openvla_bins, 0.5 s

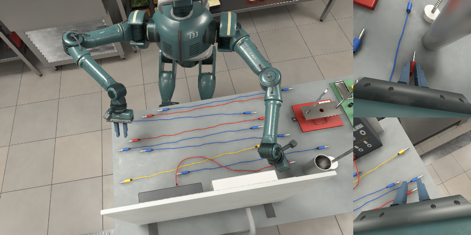R -249 77 1107, -1 88 47, -99 -7 11, 24. L 498 204 1103, 65 34 68, 14 82 -55, 13. Base. Camera 1125, -7 -45 -89

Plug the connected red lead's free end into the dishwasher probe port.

128 128 128 128 128 128 57 110 113 109 130 137 148 0 128 128 128
